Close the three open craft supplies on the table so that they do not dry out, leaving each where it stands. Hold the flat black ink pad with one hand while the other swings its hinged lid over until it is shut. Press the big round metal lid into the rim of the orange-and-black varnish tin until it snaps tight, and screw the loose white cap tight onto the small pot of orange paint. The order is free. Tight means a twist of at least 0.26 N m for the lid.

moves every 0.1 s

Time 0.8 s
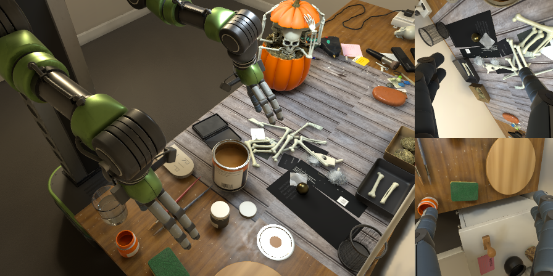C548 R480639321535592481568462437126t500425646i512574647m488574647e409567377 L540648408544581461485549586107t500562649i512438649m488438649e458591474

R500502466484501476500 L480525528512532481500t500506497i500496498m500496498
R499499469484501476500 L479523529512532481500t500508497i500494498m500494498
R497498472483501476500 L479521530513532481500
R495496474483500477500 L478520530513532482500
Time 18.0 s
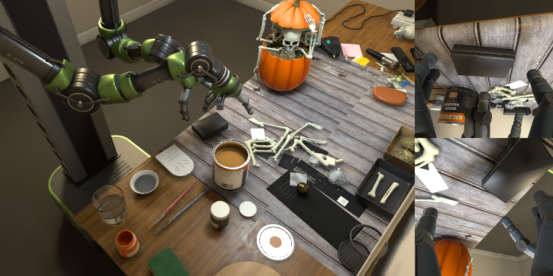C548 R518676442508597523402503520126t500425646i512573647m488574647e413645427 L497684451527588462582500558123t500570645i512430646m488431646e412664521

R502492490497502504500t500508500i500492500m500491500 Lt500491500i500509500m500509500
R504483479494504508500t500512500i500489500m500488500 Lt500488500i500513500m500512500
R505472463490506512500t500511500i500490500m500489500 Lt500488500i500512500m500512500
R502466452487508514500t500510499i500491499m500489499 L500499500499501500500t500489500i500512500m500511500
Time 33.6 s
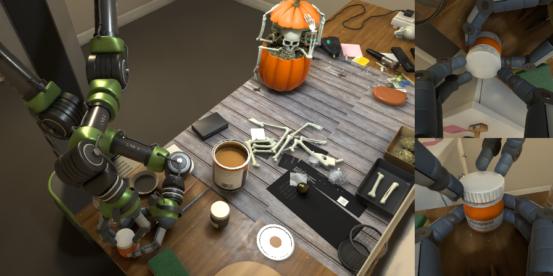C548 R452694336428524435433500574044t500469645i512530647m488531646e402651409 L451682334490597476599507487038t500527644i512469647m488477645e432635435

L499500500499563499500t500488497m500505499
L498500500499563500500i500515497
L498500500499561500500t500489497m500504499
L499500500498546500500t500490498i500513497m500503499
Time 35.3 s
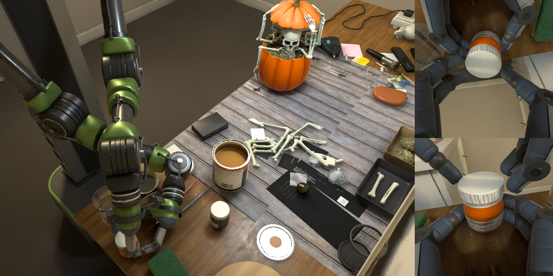C548 R452694336428524435433500574044t500469645i512530646m488531646e402651409 L450682334474596493547506412050t500533645i512463647m488470646e440636437

L500499501500465500500
L500499501499463499500t500496501i500504500m500504501
L501498501499470499500i500505500m500505500
L500499501500479500500i500505500m500505500
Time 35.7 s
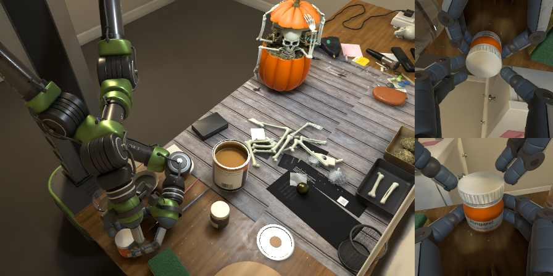C548 R452694336428524435433500574044t500469645i512530646m488531646e402651409 L450682334480596483579506438045t500531646i512468647m488471647e436639439

L501500501500489500500t500496500i500505500m500504500
L500500501500499500500t500495498i500503499
L499501501500518500500t500486496i500510498m500509498
L498500501500533500500t500479493i500517496m500514496
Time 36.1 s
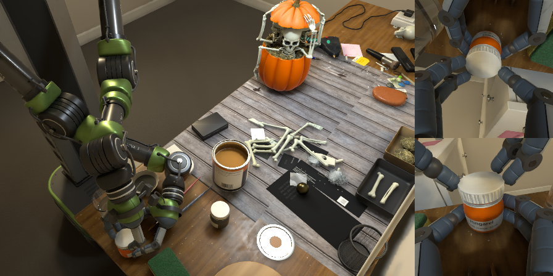C548 R452694336428524435433500574044t500469645i512530646m488531646e402651409 L450682334478596485574506433039t500528645i512468647m488476646e436638439

L499500500500534500500t500482494i500516496m500512496
L499500501500524500500t500484495i500517496m500508498
L500500501500513500500t500487497i500514497m500507498
Lt500491498i500513497m500504499
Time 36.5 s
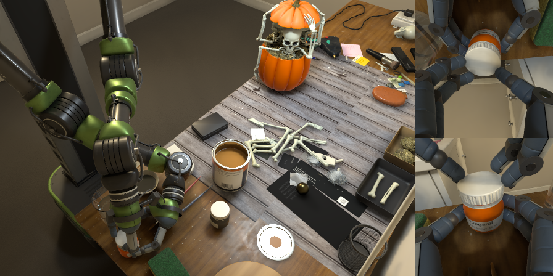C548 R452694336427524436434500575044t500469645i512530646m488531646e403651409 L450681333475596491553506416033t500524643i512468647m488479645e439637438

Lt500493499i500512498m500502499
L501502502500501500500t500495500i500511498m500501500
Lt500497500i500510498m500500499
Lt500498500i500507499m500499500
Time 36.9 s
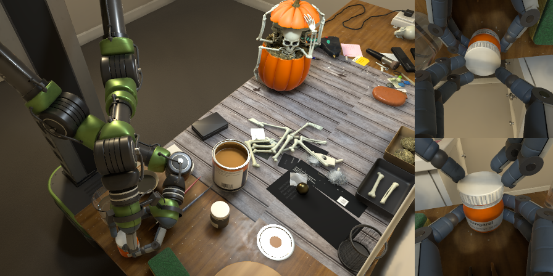C548 R452694336427524436434500575044t500469645i512530646m488531646e403651409 L450681333475596491553505415034t500524644i512467647m488479645e439637438

L501501503t500499500i500503500m500499500
Lt500500499i500499500
Lt500502500i500498500m500498501
L500502502t500503500i500497500m500497500
L500501502t500504500i500496500m500495500
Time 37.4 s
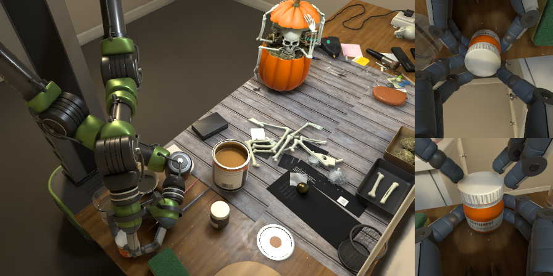C548 R452694336428524435433500574044t500469645i512530646m488531646e402651409 L450682334475596491552506415038t500526644i512465647m488477646e439637438

L500500502500497500500t500508501m500490501
L500500502500482500500t500509502i500499500m500491501
L500499502500466500500t500504502i500505500m500500501
L500498501500466500500i500503499m500501500
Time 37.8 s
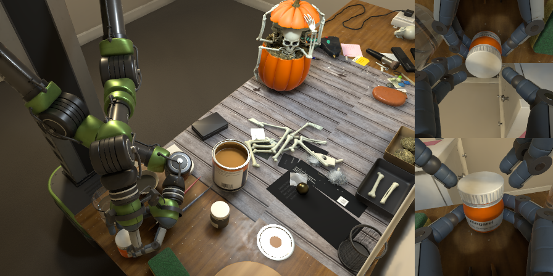C548 R452694336428524435433500574044t500469645i512530646m488531646e402651409 L450682334477596487568506427052t500535646i512463647m488469646e437638439

L500499501500476500500t500492499i500505499m500506499
L501500501500488500500t500496500i500503500m500502500
L500500501500498500500t500495500i500505500m500502500
L499500501500517499500t500499500i500501500m500500501
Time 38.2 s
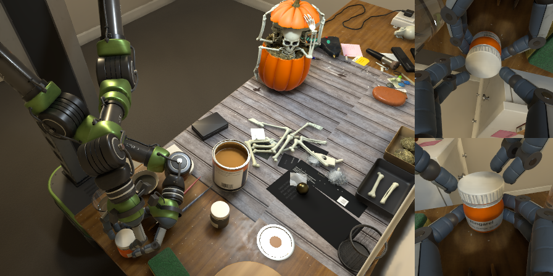C548 R452694336428524435433500574044t500469645i512530646m488531646e402651409 L450682334480596482582506443043t500530646i512467647m488473646e435638439

L499500501500534499500t500489497i500508498m500507498
L499500500500534500500t500481494i500514497m500514497
L500499500500524500500t500479492i500516496m500515495
L499499501499512500500t500481494i500517496m500512497
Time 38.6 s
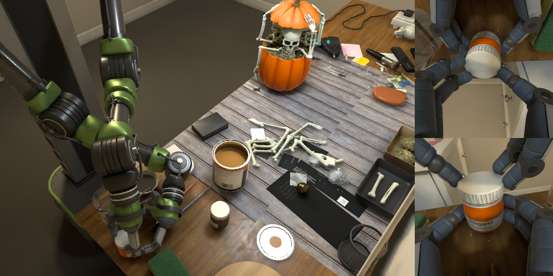C548 R452694336428524435434500575044t500469645i512530646m488531646e402651409 L450682334476596490556506418037t500527644i512468647m488477646e438637438

Lt500484495m500509497
L500500502500502500500t500487497i500516496m500508498
Lt500489498i500515497m500506499
Lt500490498
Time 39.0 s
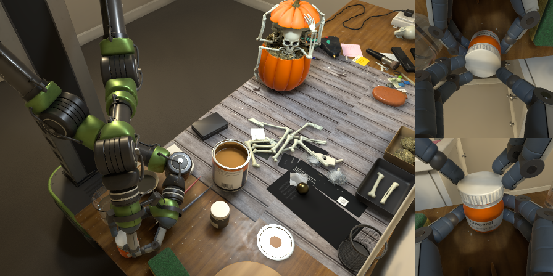C548 R452694336427524436434500575044t500469645i512530646m488531646e403651409 L450682334475597491553505415036t500526644i512468647m488478646e439637438

Lt500492499i500511498m500504499
Lt500497499i500504499m500501499
L500500502t500500499i500499500m500499500
Lt500502500i500498500m500497500
Lt500503500i500497500m500496500
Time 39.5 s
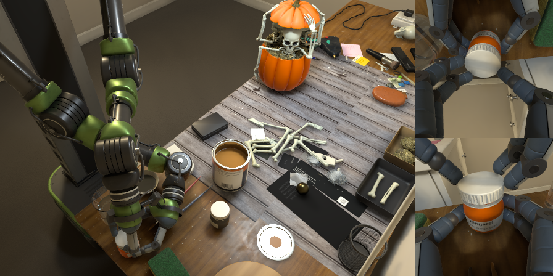C548 R452694336427524436434500575044t500469645i512530646m488531646e403651409 L450682334475597491553506415039t500528644i512466647m488478646e439637438

Lt500503500i500496500m500495500
L499499501500497500500t500503500i500497500m500495500
L500499501500482500500i500501500m500497500
L500499501500467500500t500498501i500505500m500500501
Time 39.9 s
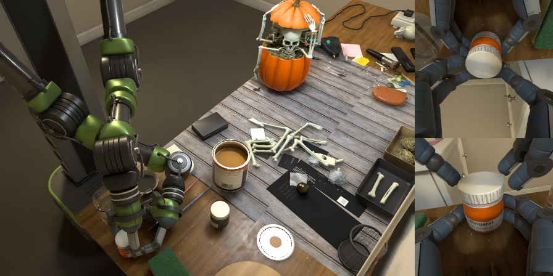C548 R452694336428524435433500574044t500469645i512530646m488531646e402651409 L450682334476597491555506417046t500531644i512463647m488473646e438638439

L500499501499466500500i500510500
L500499501499476500500t500497501i500505500
L501500501500488500500t500501501i500505500
L500500501500498500500t500492499i500505499m500506499
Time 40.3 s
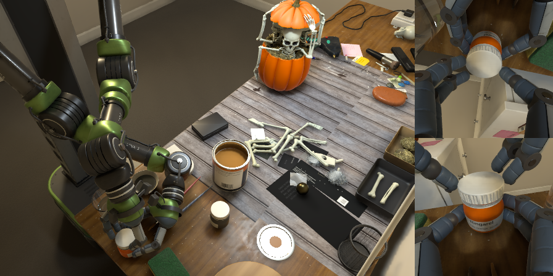C548 R452694336428524435433500574044t500469645i512530646m488531646e402651409 L450682334480596482582506443043t500530645i512468647m488473647e435639439

L499500500500517500500t500484495i500512497m500512496
L499500500500533500500t500479493i500516496m500515495
L499500501500534500500t500483494i500515496m500510497
L500500501500524499500t500486496i500516496m500508498
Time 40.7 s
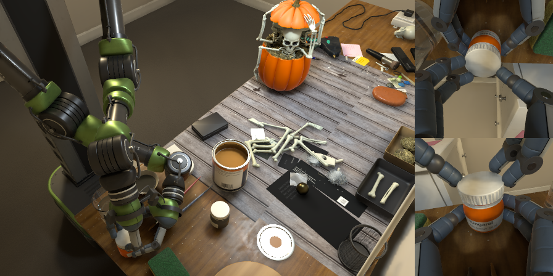C548 R452694336428524435433500575044t500469645i512530646m488531646e402651409 L450682333476596488562506422035t500525644i512468647m488480645e438637438

L500501502500513499500t500489498i500515497m500505499
Lt500491499i500513498m500503500
Lt500493499i500512498m500501500
Lt500495499i500511498m500500501
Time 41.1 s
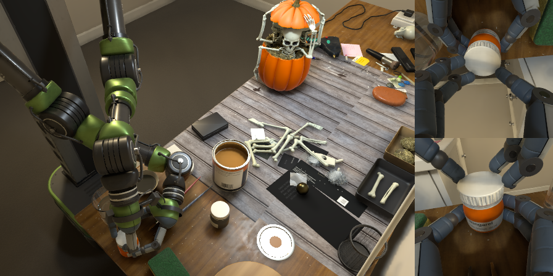C548 R452694336427524436434500575044t500469645i512530646m488531646e403651409 L450681333475596491553505415034t500524644i512467647m488481645e439637438

Lt500497500i500510498m500498500
Lt500498500i500507499
L501501503t500499500i500502500m500499500
L501499502t500500499i500499500
Lt500501500i500498500m500499500
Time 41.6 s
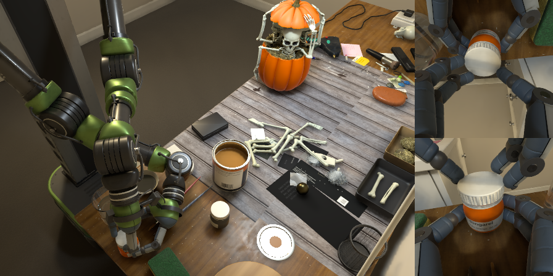C548 R452694336427524436434500575044t500469645i512530646m488531646e403651409 L450681334475597491553505415037t500526644i512466647m488479646e439637438

L501498502t500502500i500497500m500497500
L500499502t500503500i500496500m500496500
Rt500525492m500479494 L500500502500499500500t500510500i500494499m500485500
L500501501500491500500t500511501i500497500m500487501
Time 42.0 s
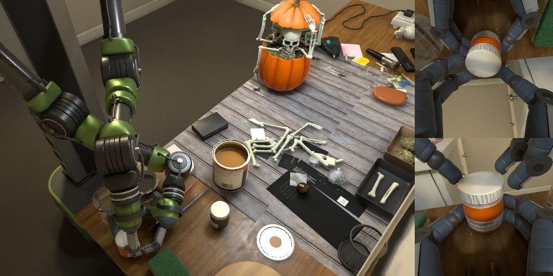C548 R452694336428524435433500574044t500469645i512530646m488531646e402651409 L450682334475597491553506415045t500530644i512462647m488474646e439637438

L500502501500481500500t500510501i500501500
L500503501500475500500t500503501i500503500
L500503501500475500500t500495500i500504499m500505500
L499502501500483500500t500488500i500511499m500511500
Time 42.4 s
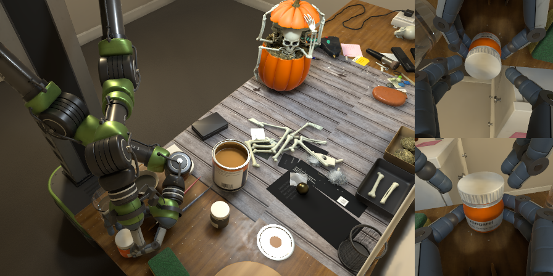C548 R452694336428524435433500574044t500469645i512530646m488531646e402651409 L450683334478597486571506430058t500539645i512463647m488465647e437638439

L500500501500491500500t500488500i500512500
Lt500494499i500506499m500504499
L500499501t500488496i500511497m500509497
Lt500479492i500519495m500516495
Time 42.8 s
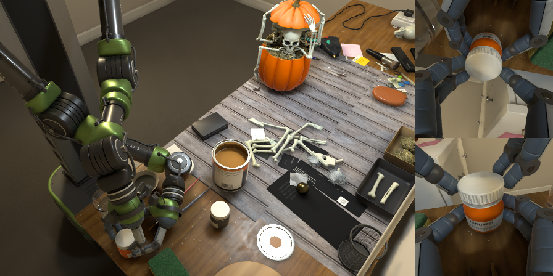C548 R452694336428524435433500574044t500469645i512530646m488531646e402651409 L450683334479596484579506438042t500529645i512469646m488473646e436638439

Lt500477492i500521495m500517495
Lt500476492i500523494m500518495
L500499501499503500500
L500499501499515500500
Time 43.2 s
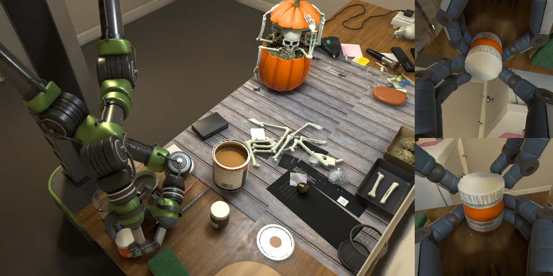C548 R452694336428524435433500574044t500469645i512530646m488531646e402651409 L450683334479596484578506437038t500528644i512469646m488476646e436638439

L500499501500527500500
L500499501500527499500
L500499501499521499500
L499500501499512500500
